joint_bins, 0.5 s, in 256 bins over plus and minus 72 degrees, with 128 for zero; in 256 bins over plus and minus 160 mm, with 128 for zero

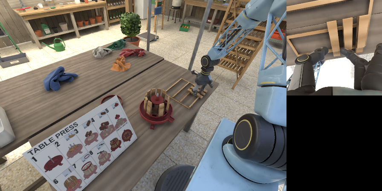R joints 68 43 15 116 -31 24 76, 378 -494 53, -1 -5 -100, -25 -97 5, 36, tips 0 -31 175, 30 124 157, 0 29 178, -30 124 157. Torso joints 554. Camera 219 372 744, 46 -55 -70, -76 -65 2

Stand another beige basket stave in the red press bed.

125 129 126 130 128 125 130 61 128 128 128 128 128 128 128 128 128 128 128 128 128
